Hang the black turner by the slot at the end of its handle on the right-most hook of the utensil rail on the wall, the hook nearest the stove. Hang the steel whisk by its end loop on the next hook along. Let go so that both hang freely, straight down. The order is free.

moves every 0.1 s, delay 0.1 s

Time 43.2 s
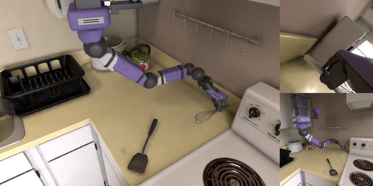C538 R610690455521593469570464439015t515529622i522560622m504558623r487556619l472557607e509664486

R474458513481488491500
R472454511483490491500
R472449510486492491500
R474446509488494490500
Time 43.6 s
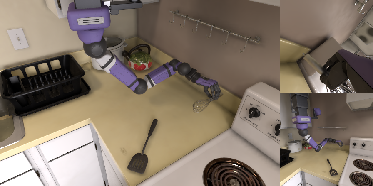C538 R600671460538579452573443463015t515529622i522560622m504558623r487556619l472557607e494676488

R476446508491496490500
R478446508493497490500
R481444508496497489500
R484443509498497489500
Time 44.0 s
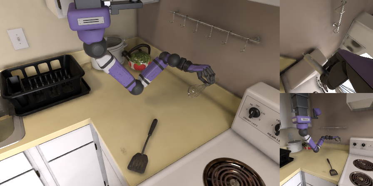C538 R590648463551566446565429475015t515529622i522560622m504558623r487556619l472557607e488679490

R487442510500497488500
R490442511502497488500
R492445510504497489500
R496447510504496490500
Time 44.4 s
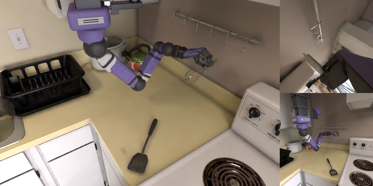C538 R585623468564557449554419476015t515529622i522560622m504558623r487556619l472557607e492675495

R497455509504497491500
R498464507504497492500
R499476506503498495500t501530487m501493497
R500484504502499497500
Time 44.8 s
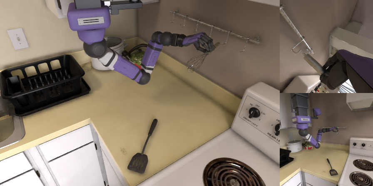C538 R584606471573552456545415474015t515529622i522560622m504558623r487556619l472557607e499667501

hold
R500497500500500499500
hold
hold
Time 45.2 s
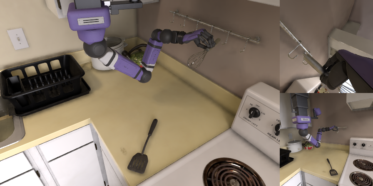C538 R584603472574551457543414473015t515529622i522560622m505558623r487556619l472557607e501665502

R502501501
R505502502501501499500
R508503503502501498500
R510504504503502498500
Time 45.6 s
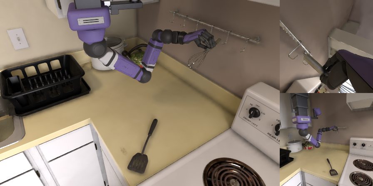C538 R586603473575551457542414472015t515529622i522560622m505558623r487556619l472557607e501665502

R510504504503502498500
R509504504503502498500
R505504502
R503503501
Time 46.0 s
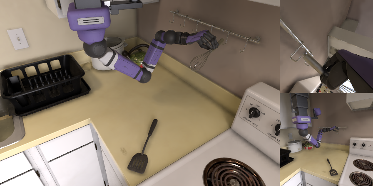C538 R589605474575550457539414467015t515529622i522560622m505558623r487556619l472557607e501665502

hold
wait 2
R499500501
R499501501
R500503501
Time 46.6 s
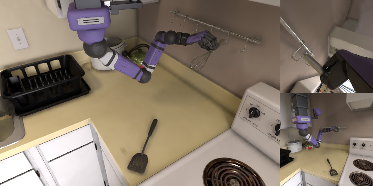C538 R590606474575550457539414467015t515529622i522560622m505558623r487556619l472557607e500666502

R500504500
R500506500
R500506500
R500506500
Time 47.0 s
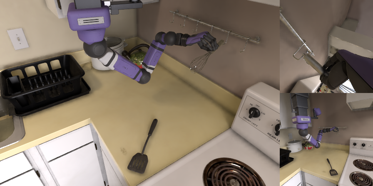C538 R590607475575550457539414467015t515529622i522560622m505558623r487556619l472557607e499667502

R500505500
R500504500
hold
hold
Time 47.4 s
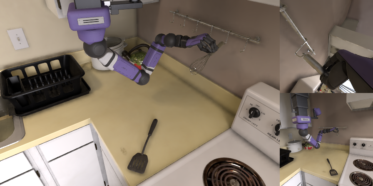C538 R590609475575550457539414467015t515529622i522560622m505558623r487556619l472557607e498668501

hold
R500503500502501499500
R500506501505501497500
R500511502509502493500
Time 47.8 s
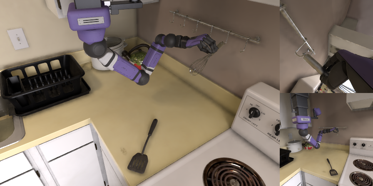C538 R590610475575550457537414465015t515529622i522560622m505558623r487556619l472557607e498668501

R500516503511502491500
R501518504513502489500
R502518504515502488500
R503517504515502488500t502530486
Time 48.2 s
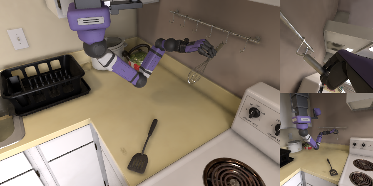C538 R590617476581546463524417450015t515529622i522560622m505558623r487556619l472557607e494672500

R504516505515502489500
R505515506515501488500
R506515507515501488500
R506515507515500488500
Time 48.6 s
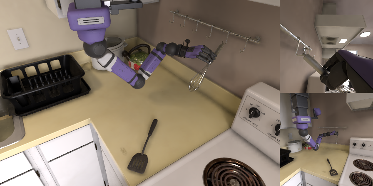C538 R592623479588539471510427432015t515529622i522560622m505558623r487556619l472557607e491674499

R507513508515499488500
R508513507515499488500
R509512508515499488500
R509511509515498488500
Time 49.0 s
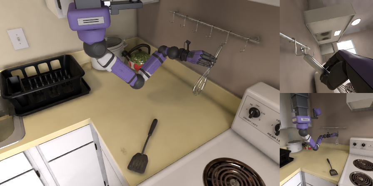C538 R596628482594528479499443418015t515529622i522560622m505558623r487556620l472557607e490675500

R509510509515498488500
R510510509515498488500
R511509510515497488500
R512508510514496488500r501495498
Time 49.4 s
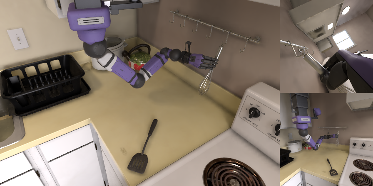C538 R600632487598514487493463407015t515529622i522560622m505558623r487556620l472557607e491674501

R512507510514496488500
R511506509513496488500
R510505509512496489500
R508504506509497492500
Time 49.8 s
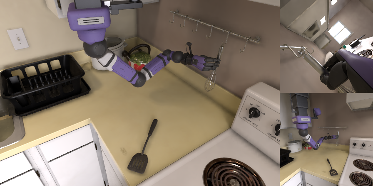C538 R605634491600498494494483402015t515529622i522560622m505558623r488556619l472557607e492673502

R505503504506498495500
R502502502
hold
hold
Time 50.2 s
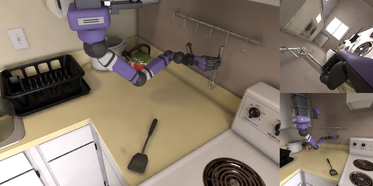C538 R607634493600491496496490401015t516529622i522560622m505558623r488556619l472557607e493672502

hold
R500500500
R500500500500500500500
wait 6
Rt501522492i499490497m500495498r500497499
Rt500507498i499497499m500499499r500499500
R500501500t500499500i500501500m500501500r500501500l500501500
Rt500498500i500502501m500502500r500502500l500503500
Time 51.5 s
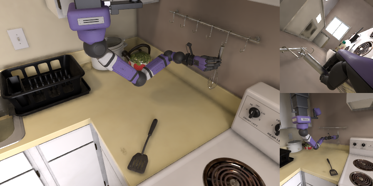C538 R607634493600491497496490401016t515528622i521561622m505558623r488557620l472557607e493672502

Rt500497500i500503501m500503500r500504500l500504500
Rt500497500i500505501m500505500r500506500l499507500
Rt500491499i500512500m500513500r500512500l499516500
Rt499491500i500514500m500514500r500516500l500516499
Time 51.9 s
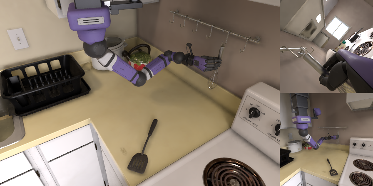C538 R607635493600491497496490401023t516525622i522564623m505562623r488561620l472561608e493672502

Ri500510500m500512500l500513499
Rt500497500r500508500l501508499
Rm499503500l501504499
hold
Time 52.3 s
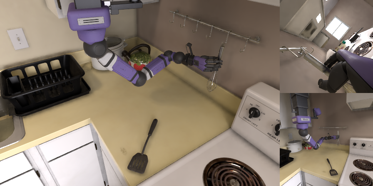C538 R607634493600491497496490401046t515517622i522578624m505577623r488577620l471579607e493672502

hold
Rt500501500
hold
hold
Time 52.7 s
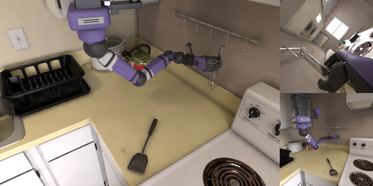C538 R607634493600491497496490401047t515517622i522578624m504578623r488578620l472580606e493672502

R499500500
R496500500
R490500501
R481500503
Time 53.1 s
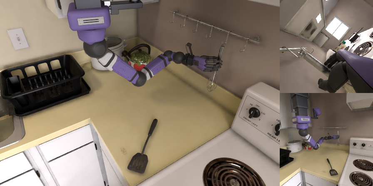C538 R606634493600491497496490401046t515517622i522578624m504578623r488578620l472580606e492672502

R472501503
R465501502
R462500500
R469500500
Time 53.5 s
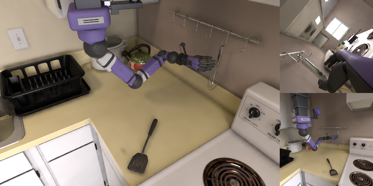C538 R595635494600491497496490401046t515517622i522578624m504578623r488578620l472580606e485677501

R479500499
R491499500
hold
R500500500
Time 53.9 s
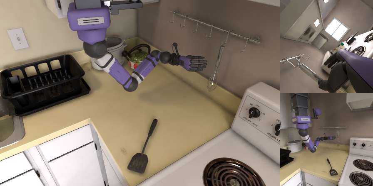C538 R585634494600491497496490401046t515517622i522578624m504578623r488578620l472580606e479680500

hold
hold
hold
hold
